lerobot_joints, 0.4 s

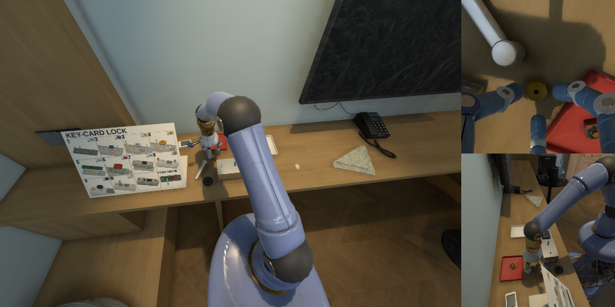R joints -21 42 -2 87 1 50 25, 560 175 41, 1 -1 -100, 99 -11 1, 35, tips 0 -26 147, 23 13 147, -22 13 146. Torso joints 433. Camera 16 142 701, 62 -8 -78, -12 -99 0
{"j1.pos": -20.9, "j2.pos": 42.2, "j3.pos": -2.0, "j4.pos": 86.9, "j5.pos": 1.0, "j6.pos": 50.4, "j7.pos": 25.0, "grip.pos": 25, "thumb_x.pos": 0.0, "thumb_y.pos": -25.7, "thumb_z.pos": 146.7, "index_x.pos": 22.5, "index_y.pos": 13.0, "index_z.pos": 146.5, "middle_x.pos": -22.0, "middle_y.pos": 13.0, "middle_z.pos": 146.4, "t1.pos": 432.9}

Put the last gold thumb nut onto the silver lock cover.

{"j1.pos": -20.8, "j2.pos": 44.5, "j3.pos": -2.0, "j4.pos": 87.5, "j5.pos": 1.1, "j6.pos": 47.7, "j7.pos": 25.0, "grip.pos": 25, "thumb_x.pos": 0.0, "thumb_y.pos": -26.2, "thumb_z.pos": 146.6, "index_x.pos": 22.2, "index_y.pos": 12.7, "index_z.pos": 146.5, "middle_x.pos": -22.1, "middle_y.pos": 13.1, "middle_z.pos": 146.3, "t1.pos": 432.9}
